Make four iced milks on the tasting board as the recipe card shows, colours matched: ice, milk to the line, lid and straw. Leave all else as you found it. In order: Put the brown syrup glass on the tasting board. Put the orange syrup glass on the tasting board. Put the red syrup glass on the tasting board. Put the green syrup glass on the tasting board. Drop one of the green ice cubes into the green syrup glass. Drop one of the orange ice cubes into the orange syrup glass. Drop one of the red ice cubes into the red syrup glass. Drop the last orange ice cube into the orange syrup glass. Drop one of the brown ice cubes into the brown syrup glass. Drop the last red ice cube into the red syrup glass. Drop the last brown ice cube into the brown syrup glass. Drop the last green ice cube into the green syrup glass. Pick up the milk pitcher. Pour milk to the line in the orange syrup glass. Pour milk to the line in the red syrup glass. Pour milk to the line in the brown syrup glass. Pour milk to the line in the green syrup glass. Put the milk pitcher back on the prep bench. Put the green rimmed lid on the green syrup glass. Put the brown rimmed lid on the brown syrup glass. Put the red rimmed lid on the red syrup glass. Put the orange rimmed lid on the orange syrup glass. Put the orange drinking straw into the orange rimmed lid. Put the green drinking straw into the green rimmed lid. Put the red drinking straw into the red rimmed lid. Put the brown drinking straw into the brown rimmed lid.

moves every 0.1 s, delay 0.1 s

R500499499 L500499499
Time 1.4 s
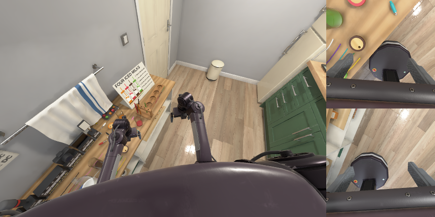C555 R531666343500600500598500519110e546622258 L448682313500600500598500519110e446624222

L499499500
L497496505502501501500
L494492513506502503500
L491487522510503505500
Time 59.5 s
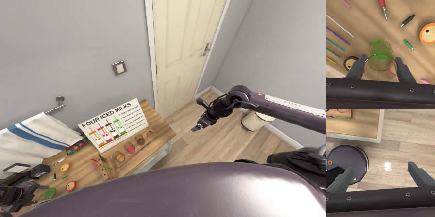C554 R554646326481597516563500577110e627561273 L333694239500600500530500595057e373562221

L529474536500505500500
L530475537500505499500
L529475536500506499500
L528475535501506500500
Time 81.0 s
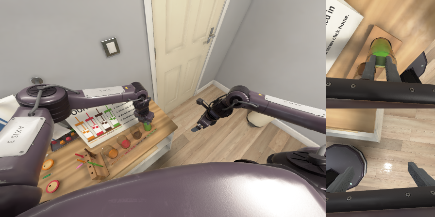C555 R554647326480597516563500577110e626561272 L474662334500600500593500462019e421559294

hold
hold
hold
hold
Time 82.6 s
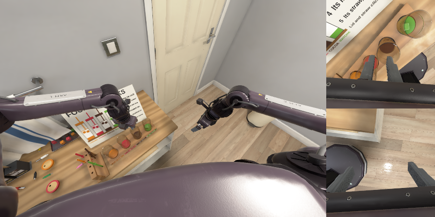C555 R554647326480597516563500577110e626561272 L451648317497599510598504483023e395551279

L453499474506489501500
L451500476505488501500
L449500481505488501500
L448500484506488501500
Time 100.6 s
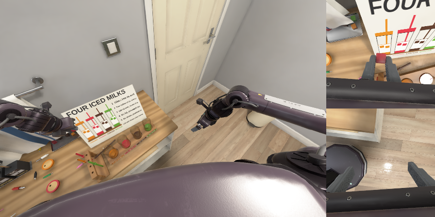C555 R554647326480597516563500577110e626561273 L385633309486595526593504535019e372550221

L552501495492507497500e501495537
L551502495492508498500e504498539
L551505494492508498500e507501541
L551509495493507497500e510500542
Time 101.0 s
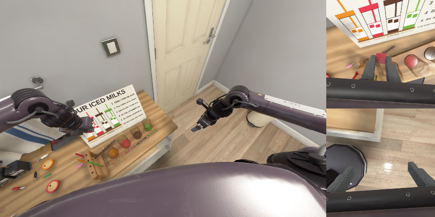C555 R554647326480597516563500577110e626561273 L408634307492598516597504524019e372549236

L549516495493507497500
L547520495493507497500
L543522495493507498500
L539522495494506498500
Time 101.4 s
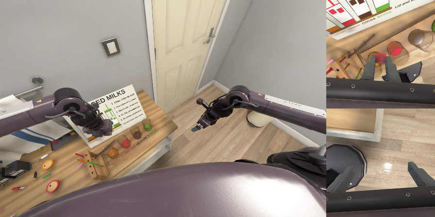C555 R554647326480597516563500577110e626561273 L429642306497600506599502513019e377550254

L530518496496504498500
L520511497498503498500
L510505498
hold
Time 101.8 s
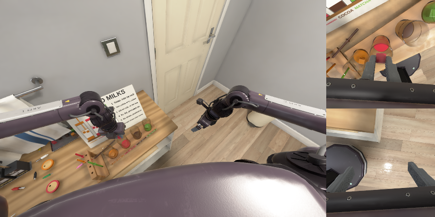C555 R554647326480597516563500577110e626561272 L441648304500600500600500507019e383555265

L499500499500500500500
L499499499
L499501499e501497502
L499509499
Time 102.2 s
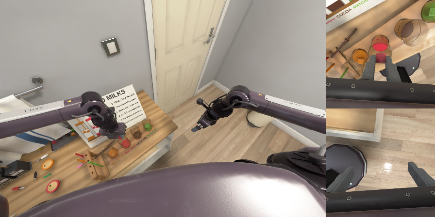C555 R554647326480597516563500577110e626561273 L441649304500600500600500507019e384555266

L500517499
L500521499
L499521499
L499519499
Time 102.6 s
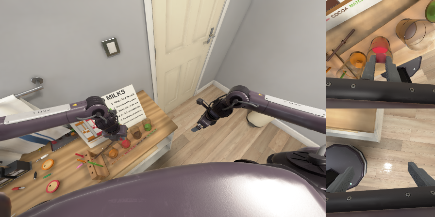C555 R554647326480597516563500577110e626561273 L441656304499600500600501507019e385557267

L500516499500500500504
L500509499
hold
hold
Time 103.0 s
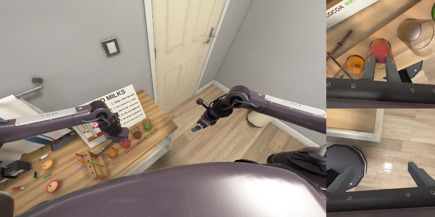C555 R554647326480597516563500577110e626561272 L441662304499600500600501507019e386561268

L499499499
hold
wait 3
L499500499
L498500499
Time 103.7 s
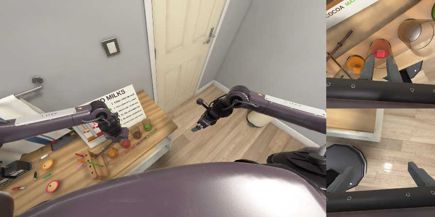C555 R554647326480597516563500577110e626561272 L441662304499600500600501507023e386561268

hold
hold
hold
L500488498
L499476498
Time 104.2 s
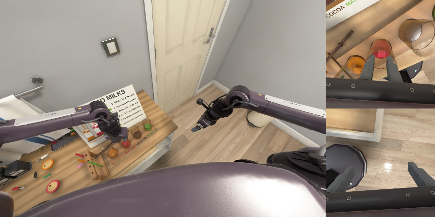C555 R554647326480597516563500577110e626561273 L441662304499600500600501507023e386561267

L493469497502499500500e492485491
L485470495504498500500e486484481
L470480490507497501500e481489466
L457492486509496502505e476492451
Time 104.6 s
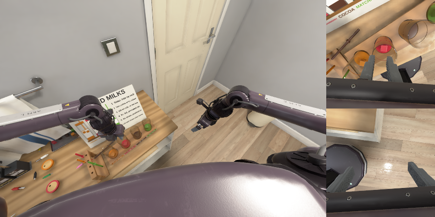C555 R554647326480597516563500577110e626561272 L437650303499600503600501508023e381555262

L451498483510495503500
L450499484511494503500
L451500484511495503500
L451500485512495503500
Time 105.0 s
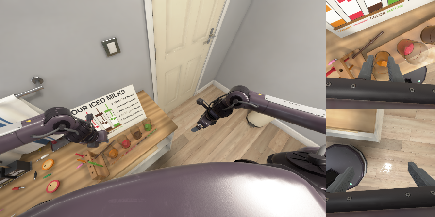C555 R554647326480597516563500577110e626561273 L418648297495598517599503516028e373553237

L451503490512494503500
L449506496512494503500
L449509503511495503500
L451512509511495503500
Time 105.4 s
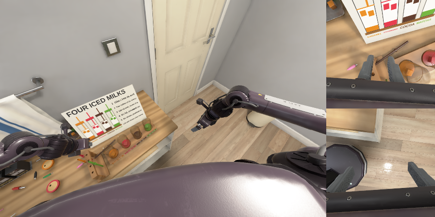C554 R554647327480597516563500577110e626561273 L396650294488593534597503525028e373551210

L453515516511495502500
L454517519511495502500
L456517520511495503500
L457517519511495503504
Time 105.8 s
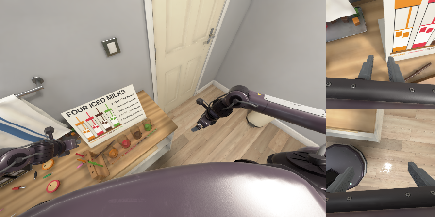C555 R554647327480597516563500577110e626561273 L374657299481586547594503533028e374550207

L459516519511495502500
L462515518510496502500
L471512515508497501500
L481508510505497501503
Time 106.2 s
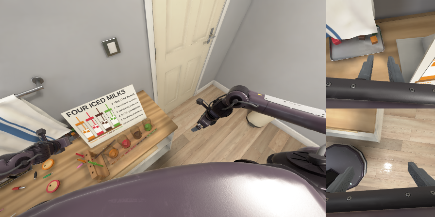C555 R554647326480597516563500577110e626561273 L355664307474577558592501540029e372553216

L492503505503498501497
hold
hold
hold
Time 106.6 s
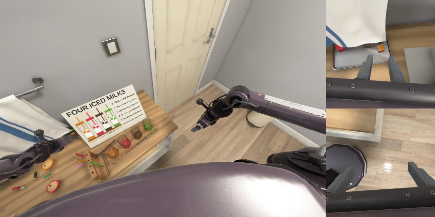C555 R554647326480597516563500577110e626561273 L350666310472574561591500542029e372555219

hold
hold
hold
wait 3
L500508503
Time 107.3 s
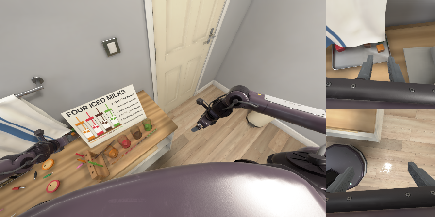C555 R554647326480597516563500577110e626561273 L350666310472574561591500542029e372555219

L498517507
L497522510500501499500
L496521511
L496517510
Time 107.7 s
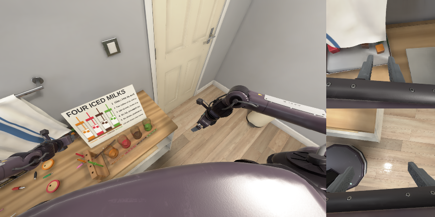C555 R554647326480597516563500577110e626561273 L348674314473574561591499542029e372559226

L496512510e504508520
L495508511
L495505513
L496505511
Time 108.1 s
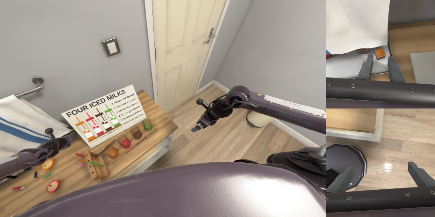C555 R554647326480597516563500577110e626561273 L346680319473574561591499542029e374564234

L496503510
L498501505
L500500501
hold
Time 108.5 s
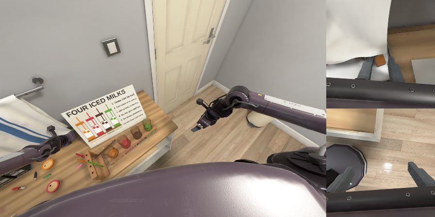C555 R554647326480597516563500577110e626561273 L345681322473574561591499542029e375566238

L500499499500500500497
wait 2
L501499499
hold
L501498499500500501497
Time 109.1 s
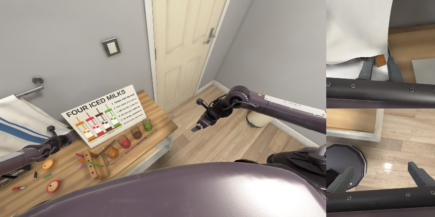C555 R554647326480597516563500577110e626561273 L344681322473574561591499542026e375566239

hold
L500499499500500500497
hold
L501499499500500500497
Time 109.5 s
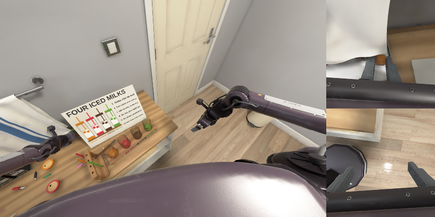C555 R554647326480597516563500577110e626561273 L344681322473574561591500542020e375566238

hold
L501499499500500500497
hold
hold
L504492492
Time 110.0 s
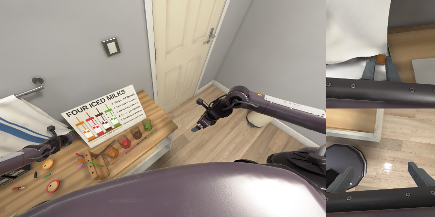C555 R554647326480597516563500577110e626561273 L345681322473574561591499542019e375566238

L508484484
L511478480499500500500
L515474480
L520468483497500498500
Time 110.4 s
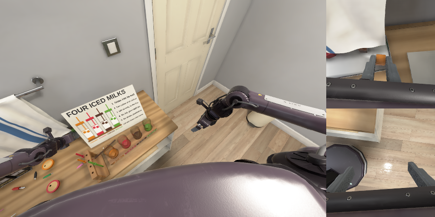C555 R554647326480597516563500577110e626561273 L348674316473575560591500542019e373561231

L524463487494500497500
L527460490493500497500
L529459491493500497500
L531460491493500497500
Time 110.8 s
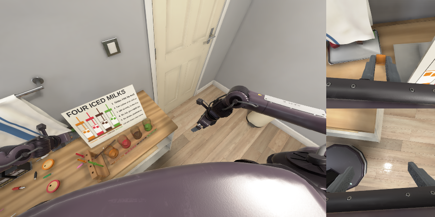C555 R554647326480597516563500577110e626561273 L359658310476581554591500542019e372553216

L533463490492500496500
L537469488490500495500
L543476486488500495500
L547486485487500495500
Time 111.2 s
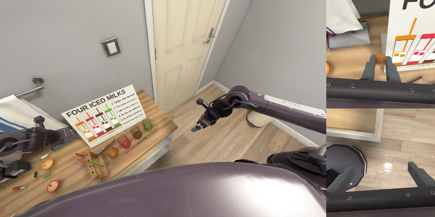C555 R554647327480597516563500577110e626561273 L374643306481588543591499542019e373550209

L549494484487500494500
L550499483487500494500
L550502483487500494500
L551506483487499494500e498503542
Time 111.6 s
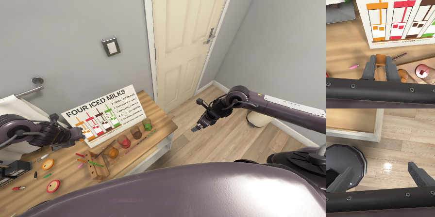C555 R554647326480597516563500577110e626561273 L395641299489596526591500541019e372551216

L550509483487499495500
L547512484488500495500
L543515485489500495500
L533512488491500496500
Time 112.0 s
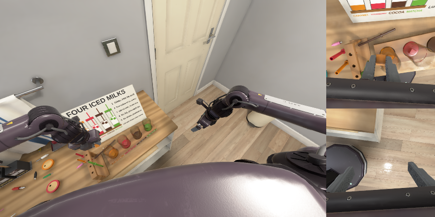C555 R554647326480597516563500577110e626561273 L417645292496600508591500542019e372552233

L521508491494500497500
L511504495497500498500
hold
L500499499
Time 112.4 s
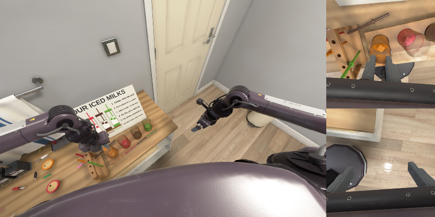C555 R554647326480597516563500577110e626561273 L425649289500600500591500542019e374555243

hold
hold
hold
L500509499
L500519498e502502507
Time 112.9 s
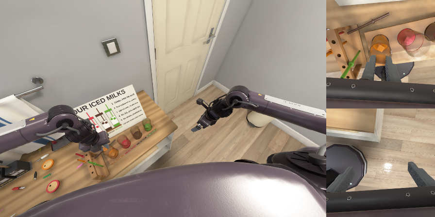C555 R554647326480597516563500577110e626561273 L425649289500600500591500542019e374555243

L500522498e502505507
L499521500e501506505
L500519499
L500516499501501500504
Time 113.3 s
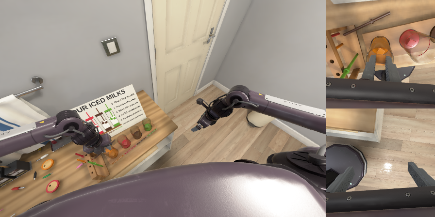C555 R554646326480597516563500577110e626561273 L425657289500600500591500542019e375556245

L500509498
L500502499500500500500
L500500499
hold
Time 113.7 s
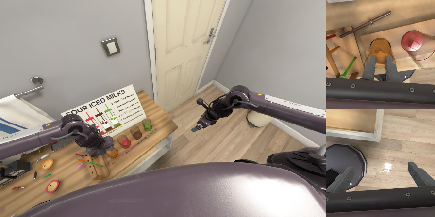C555 R554647326480597516563500577110e626561273 L425662289500600500591500541019e375558246

hold
hold
L500499499
hold
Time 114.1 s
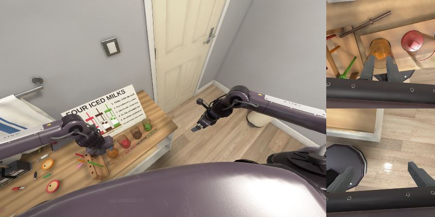C555 R554647326480597516563500577110e626561273 L425662289500600500591500541023e375558246

hold
hold
L500488499
L499476499
L495469500502499501500
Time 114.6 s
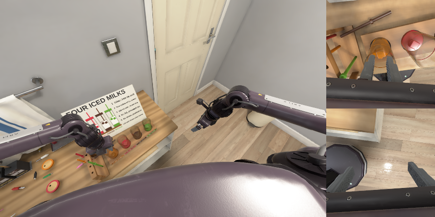C555 R554647326480597516563500577110e626561273 L425660289500600500591500541023e375558245

L488468502503499502504
L473472506507499504500
L459479509510498506500
L452484511512497507500
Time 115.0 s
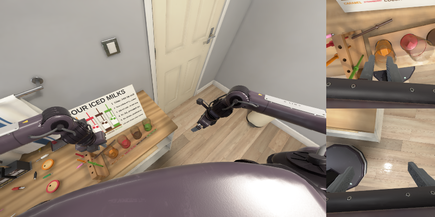C555 R554647326480597516563500577110e626561273 L418647291497600506591500542027e372553237

L450487512513497507500
L449490512514497508500
L449493512514497508500
L449495513514497508500
